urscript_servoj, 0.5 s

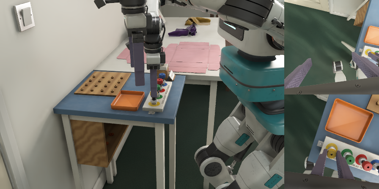R joints 100 27 -105 109 -85 77 -91, 399 -75 69, 0 0 -100, -14 -99 0, 28. L joints 118 33 -99 87 -67 98 -126, 481 166 258, 0 0 -100, 0 -100 0, 128. Torso joints 281. Base. Camera 544 917 561, -9 -89 -45, -99 12 -4
servoj([1.7503, 0.4633, -1.8300, 1.9075, -1.4791, 1.3484, -1.5859]) # right
rq_move(199) # right
servoj([2.0512, 0.5781, -1.7195, 1.5204, -1.1759, 1.7091, -2.2018]) # left
rq_move(0) # left
set_torso([0.281])
set_base([0.000, 0.000, 0.0000])

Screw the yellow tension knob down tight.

servoj([1.7817, 0.4509, -1.8634, 1.9046, -1.4569, 1.3245, -0.5042]) # right
rq_move(214) # right
servoj([2.0521, 0.5781, -1.7190, 1.5199, -1.1752, 1.7102, -2.2020]) # left
set_base([0.000, 0.000, -0.0001])
